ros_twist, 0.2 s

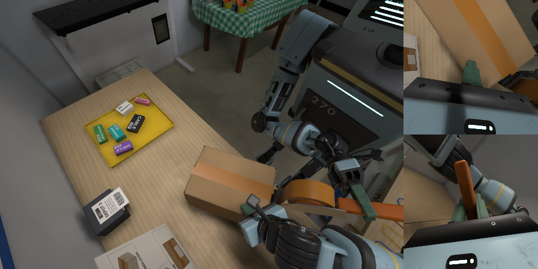R 360 220 319, 61 77 18, 30 -44 84, 22. L 560 39 209, -11 -52 -85, -98 19 0, 0. Base. Camera 720 34 782, -31 -42 -85, -81 59 0

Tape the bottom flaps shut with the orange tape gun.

right_twist: {linear: {x: 0.007, y: -0.008, z: -0.007}, angular: {x: -0.01, y: -0.04, z: 0.01}}
right_gripper: {position: 0.000}
left_twist: {linear: {x: 0.000, y: 0.000, z: 0.000}, angular: {x: 0.00, y: 0.00, z: 0.00}}
left_gripper: {position: 0.000}
cmd_vel: {linear: {x: 0.000, y: 0.000}, angular: {z: 0.00}}
